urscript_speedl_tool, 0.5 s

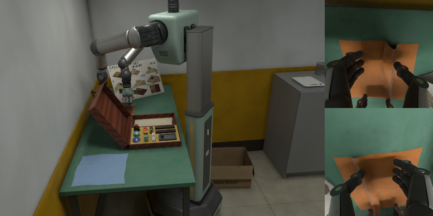R -277 818 1807, 0 100 -2, 3 -2 -100, 65, tips 0 -42 145, 23 41 146, 0 41 146, -23 41 147. L -438 815 1799, 0 100 -1, -3 1 100, 71, tips 0 45 145, 23 -44 147, 0 -44 147, -23 -44 147. Base. Camera 858, -2 42 91, 100 4 0

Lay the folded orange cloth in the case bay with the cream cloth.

speedl(in_tool([-0.001, -0.003, 0.012, -0.02, 0.00, -0.02]), a=5) # right
rq_move(147) # right
set_thumb([0.000, 0.013, 0.000]) # right
set_index([0.000, -0.016, -0.002]) # right
set_middle([0.000, -0.012, 0.000]) # right
set_ring([0.000, -0.014, 0.000]) # right
speedl(in_tool([0.000, 0.000, 0.000, 0.00, 0.00, 0.00]), a=5) # left
rq_move(109) # left
set_thumb([0.000, 0.000, 0.000]) # left
set_index([0.000, 0.000, 0.000]) # left
set_middle([0.000, 0.000, 0.000]) # left
set_ring([0.000, 0.000, 0.000]) # left
set_base([0.000, 0.000, 0.000])
